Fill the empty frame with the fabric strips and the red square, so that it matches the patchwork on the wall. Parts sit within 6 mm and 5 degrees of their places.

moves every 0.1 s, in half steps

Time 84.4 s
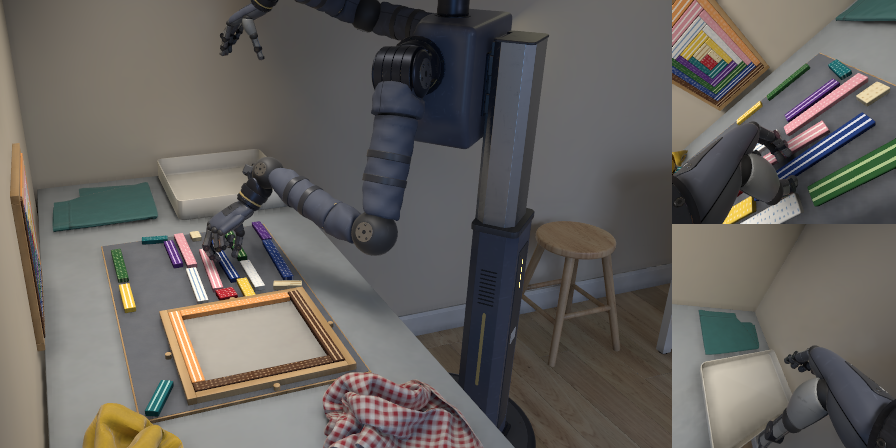C524 R439596738500600500412500548096t515488623i521606624m504606625r487607622l472604602e522575772 L437695637500600500593500538027t515474624i524432626m507433625r490460566l478461560e520660594

L502522493
L500520500
L500512503
Lm499498500
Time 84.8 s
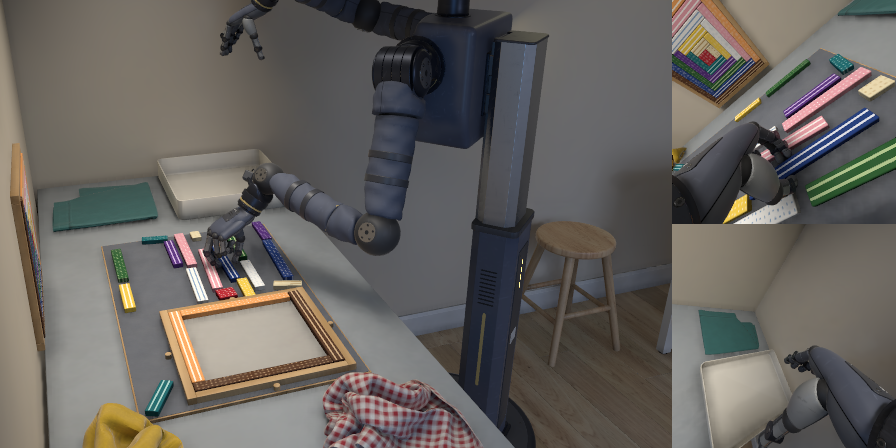C524 R439596738500600500412500548096t515488623i521606624m504606625r487607622l472604602e522575772 L437698637499600500592501538026t515474624i524433625m507434625r490460566l478461560e522660594

Lm499497501
L499504499
Lt500496500i500505500m500503501
hold
Lt500496500i500506500m500504501
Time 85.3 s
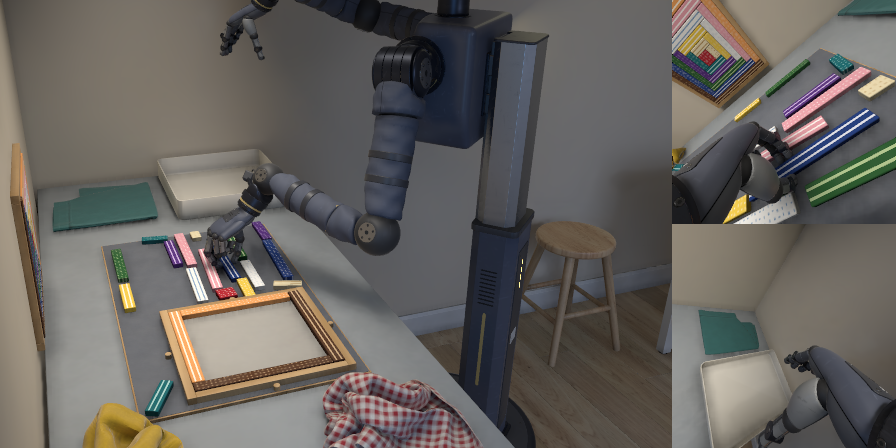C524 R439597738500600500412500548096t515488623i521606624m504606625r487607622l472604602e522575772 L436698637499600500592501538021t515473624i524437626m506437625r490460566l478461560e522660594

Lt500499500i500501500m500499500
Lt500497499i500501499m500500499r500500499l501500499
Lr500500498l501500498
L501494499r500500497
L501480499l500500498
L505468490502500496500e492492485
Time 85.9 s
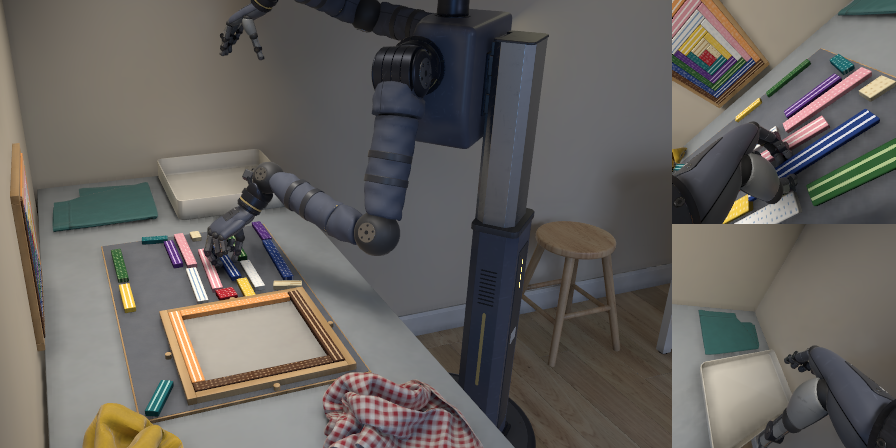C524 R439597738500600500412500548096t515488623i521606624m504606625r487607622l472604602e522575772 L437696636500600500592500539021t515472624i524436625m506436625r490460563l479461557e522660594

L514466474502502490500
L528468450502502485500
L542472427502500479500
L551478411504500475500
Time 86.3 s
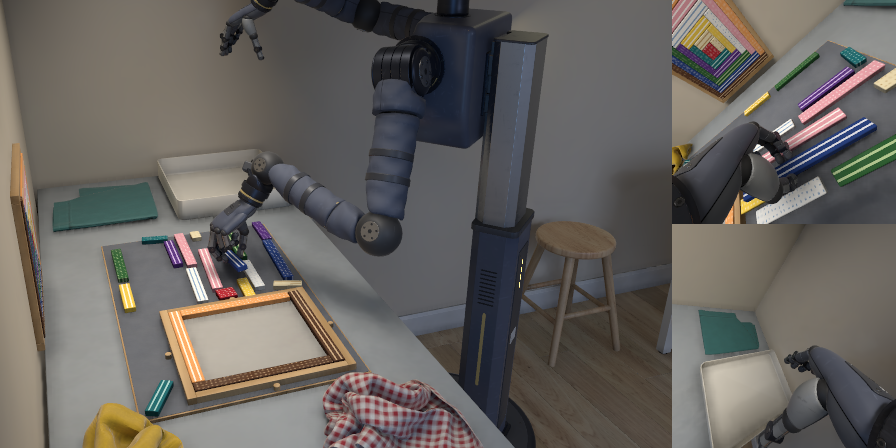C524 R439597738500600500412500548096t515488623i521606624m504606625r487607622l472604602e522575772 L442690627510599502592490538020t515471624i524437625m506436625r490460563l479461557e523657586

L554490405504500475500m500501500r500499499
L554498405504500475500
L554502405503500476500t500498501i500503501m500503501r500500503l500500503
L554502405504502478500m500503501
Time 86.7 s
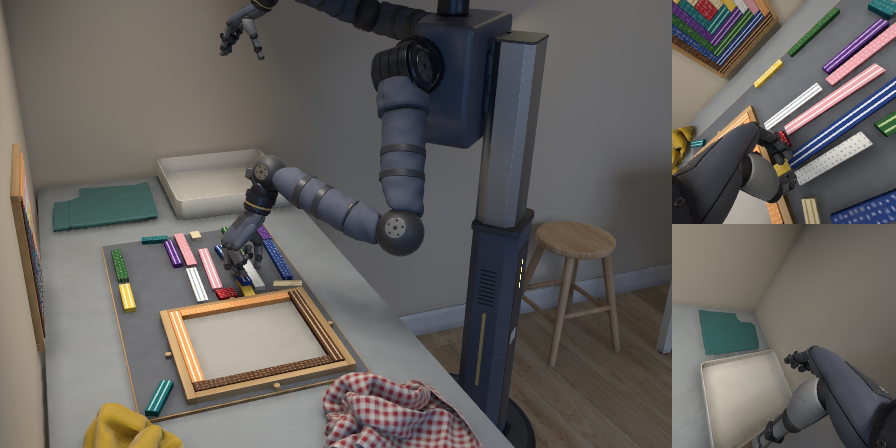C524 R439597738500600500412500548096t515488623i521606624m504606625r487607622l472604602e522575772 L455688606528596505589472537017t515470624i524438625m506438625r490459563l479461557e533650574

L556500404504502480500t500497500i500505500m500504500
L556500404501500486500t499495500i500507500m500505500
L554500414i500506500m500505500e567462469
L532500449t500496500i500506500m500505500
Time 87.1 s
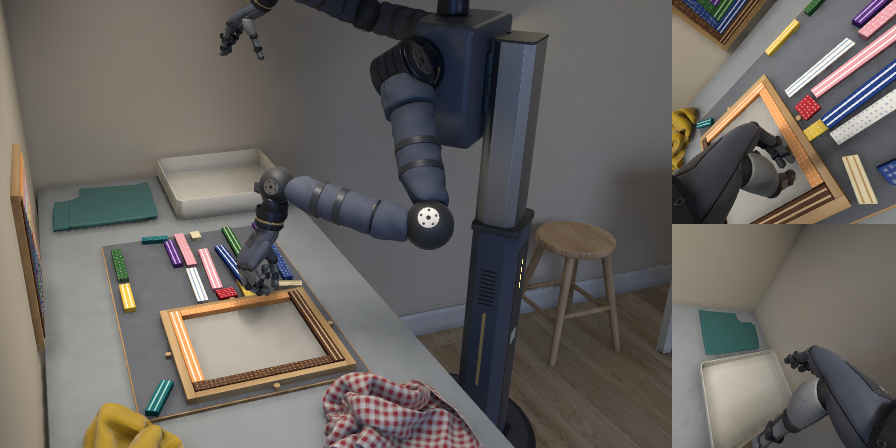C524 R439597738500600500412500548096t515488623i521606624m504606625r487607622l472604602e522575772 L467688586538592506586463536006t515465624i524445626m506444625r490460566l479461560e546642566

L511500485t500496500i500505499m500505500
Lt500495500m500505500
Lt500496500
L495500507500500503500t500507500i501487501m500490500
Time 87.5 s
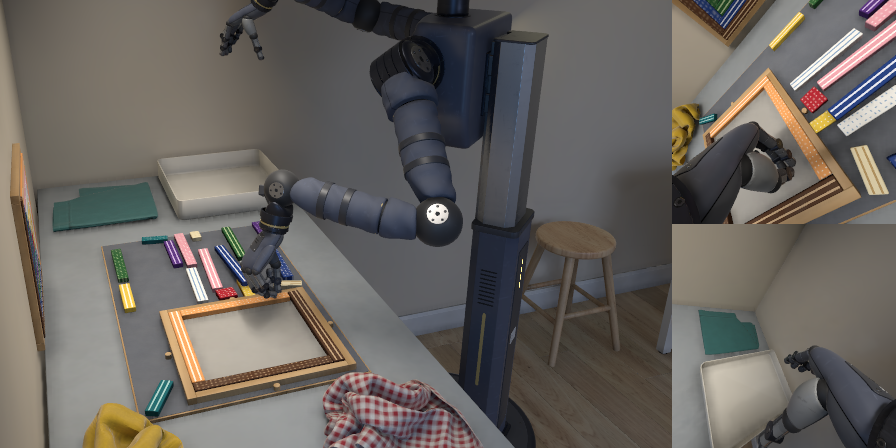C524 R439597738500600500412500548096t515488623i521606624m504606625r487607622l472604602e522575772 L468689585538592506585463536000t515460625i524450625m506449626r490460566l479461560e548641566

L490498522498500510500t500514500i501486500m500483500
L479498543495500515500i500485500
L467500568493498519500i499492500
L456500583492498521500
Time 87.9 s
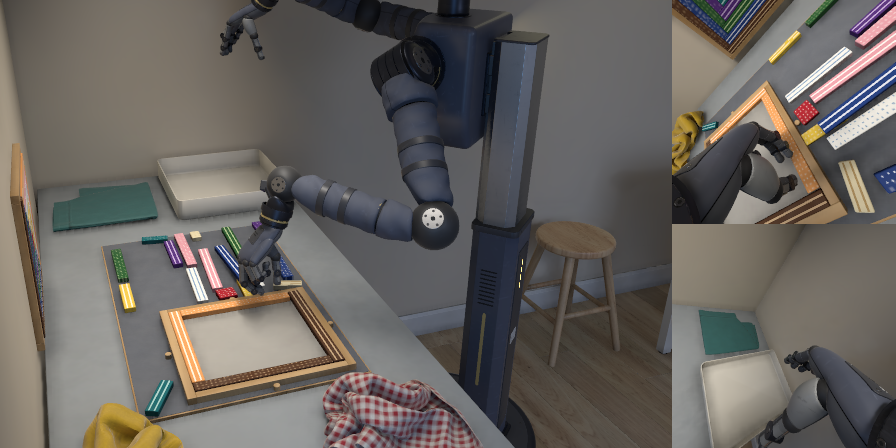C524 R439596738500600500412500548096t515488623i521606624m504606625r487607622l472604602e522575772 L464688593528596503589473538025t515473625i524433625m506433626r490460566l479461560e546645569

L453500588492498521500
L454500590493498522500
L456498588493498522500
L456498588493500522500
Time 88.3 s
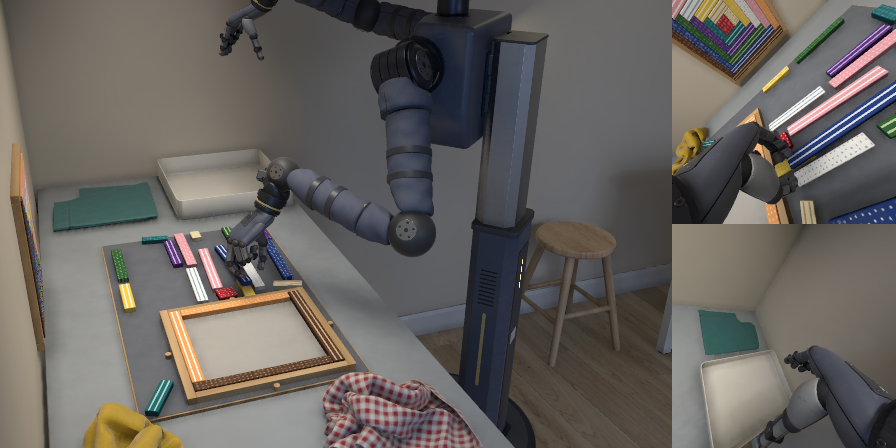C524 R439597738500600500412500548096t515488623i521606624m504606625r487607622l472604602e522575772 L453689612513599498591489540027t515474625i524432626m506432626r490460566l479461560e536653579

L454500590493500519500
L453502588495500512500
L452502587e436524563
L456504577500500503500
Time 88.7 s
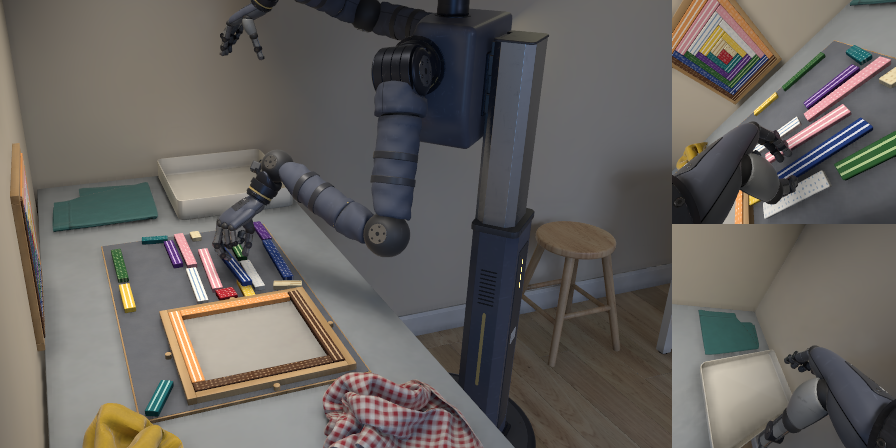C524 R439597738500600500412500548096t515488623i521606624m504606625r487607622l472604602e522575772 L443689631503600494592500540027t515474625i524432626m506432626r490460566l479461560e524660593

L467504556
L481504536
L492502515
hold
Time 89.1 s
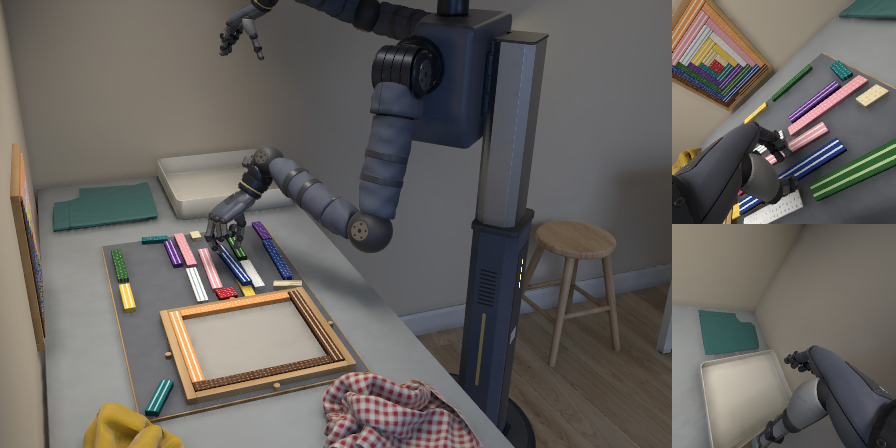C524 R439597738500600500412500548096t515488623i521606624m504606625r487607622l472604602e522575772 L438690639502600494591500540027t515474625i524432626m506432626r490460566l479461560e518662600

hold
hold
L500514500501500499500
L497528500
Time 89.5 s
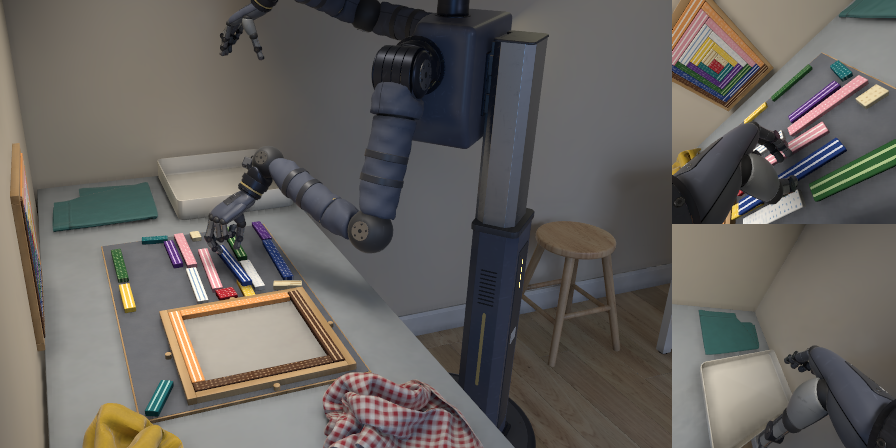C524 R439597738500600500412500548096t515488623i521606624m504606625r487607622l472604602e522575772 L438691639503600494592500540027t515474625i524432626m506432626r490460566l479461560e519662600

L499532499
L500528500
L501520501
L500510500
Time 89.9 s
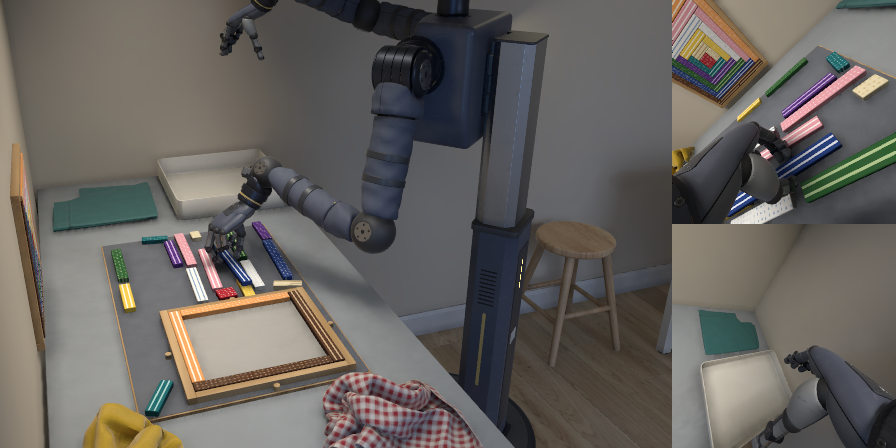C524 R439597738500600500412500548096t515488623i521606624m504606625r487607622l472604602e522575772 L437697639503600495592499540027t515474625i524432626m506432626r490460566l479461560e520662600

hold
hold
L500500500t500494500i500505500m500505500
Li500506500m500506500
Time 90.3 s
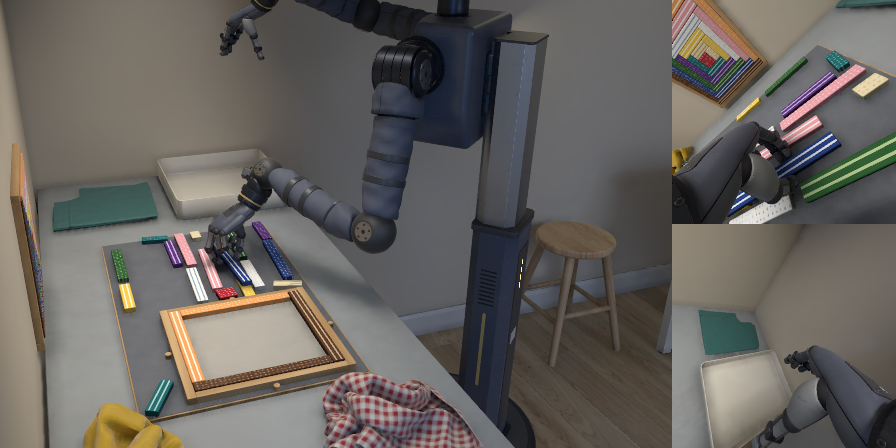C524 R439597738500600500412500548096t515488623i521606624m504606625r487607622l472604602e522575772 L437697639503600495592500540025t515473625i524434626m506433626r490460566l479461560e520662600

Lt500494500i500506500m500506500
Lt500497499i499502499m500502499
L501498499t500496499r500500499l500500498
L501486499r500500498
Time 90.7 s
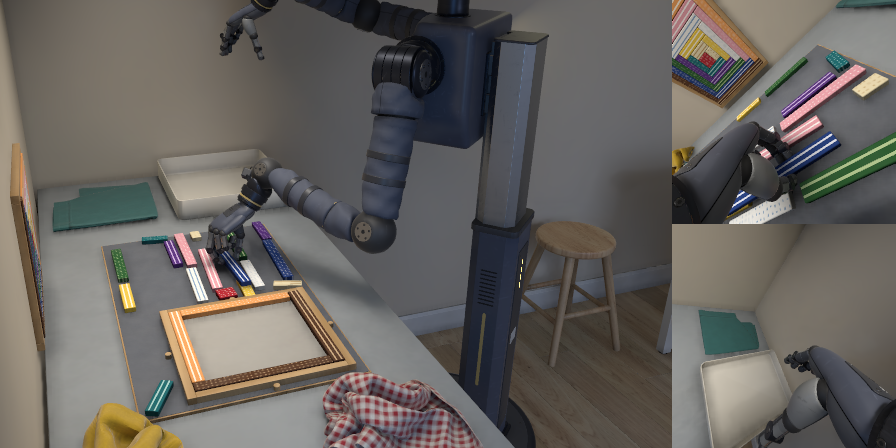C524 R439597738500600500412500548096t515488623i521606624m504606625r487607622l472604602e522575772 L437697639503600495592500540021t515472625i524436625m506436626r490460565l479461559e520662600

L503472497l500500498
L509468483502502496500r500500498
L520472463505502490500e506490465
L536478438505500485500
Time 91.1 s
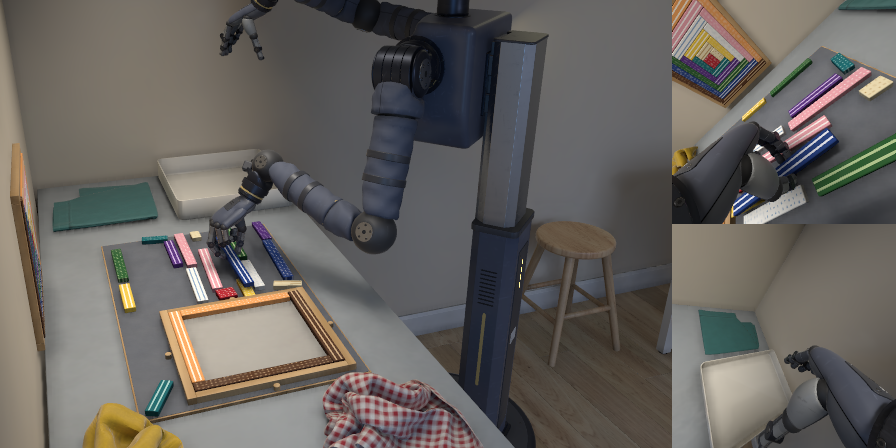C524 R439597738500600500412500548096t515488623i521606624m504606625r487607622l472604602e522575772 L440691635506600496592496540021t515472625i523436625m506436626r491460563l478461557e521661597

L548482419505500482500
L554488408507502481500
L557494405507502481500
L557500405505500482500
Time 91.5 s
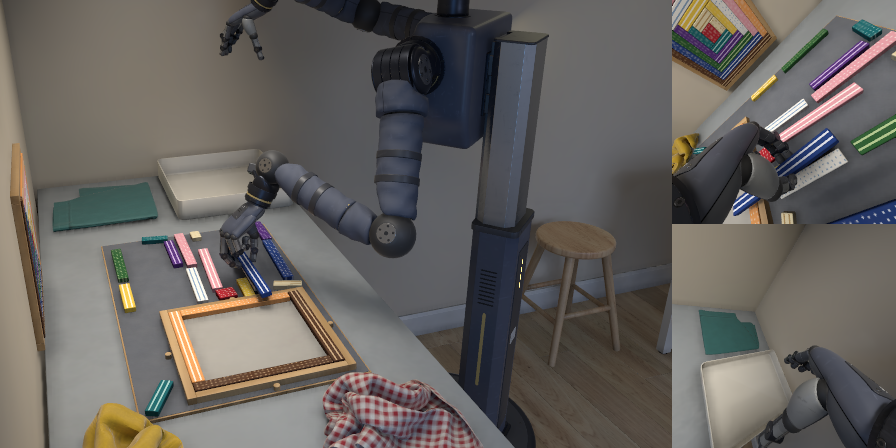C524 R439596738500600500412500548096t515488623i521606624m504606625r487607622l472604602e522575772 L451688617519598501591482538021t515472625i523436625m506436626r491460563l478461557e531656584

L556500407505500482500
L556500407505500482500e557460446
L556502407505500482500
L557502405504502483500
